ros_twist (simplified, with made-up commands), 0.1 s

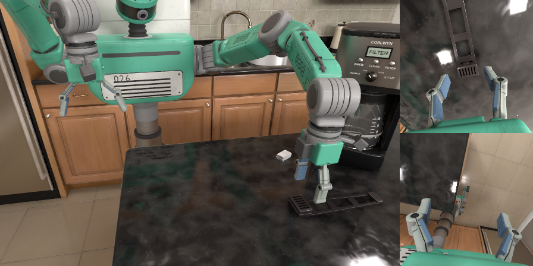R 459 -116 203, 0 0 -100, 0 -100 0, 116. L 670 352 67, 0 0 -100, 100 -2 0, 69. Base. Camera 1084 8 460, -86 19 -47, 21 98 0

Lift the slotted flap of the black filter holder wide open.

right_twist: {linear: {x: 0.006, y: 0.000, z: -0.002}, angular: {x: 0.03, y: -0.01, z: 0.00}}
right_gripper: {position: 0.116}
left_twist: {linear: {x: -0.002, y: -0.006, z: -0.028}, angular: {x: 0.04, y: -0.01, z: -0.04}}
left_gripper: {position: 0.069}
cmd_vel: {linear: {x: 0.000, y: 0.000}, angular: {z: 0.00}}
